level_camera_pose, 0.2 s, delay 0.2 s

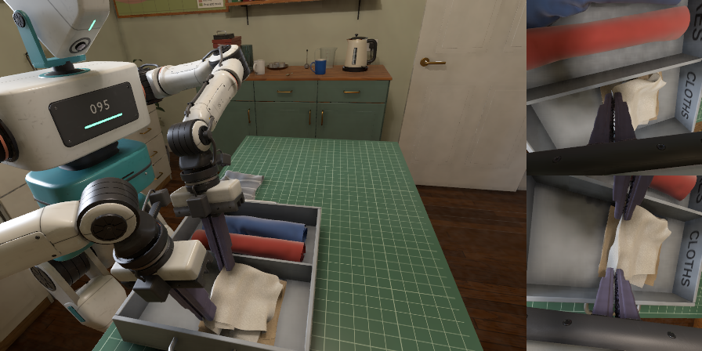R -121 440 311, 26 95 15, 95 -23 -21, 4. L -97 440 417, 17 95 -25, 95 -23 -22, 3. Base. Camera 508, -3 50 87, 100 5 0
R470610328526595515595477479004 L476610354517595475595477478003 B500500500

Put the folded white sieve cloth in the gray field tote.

R465614329520597517596483479005 L471614355511596476596483478004
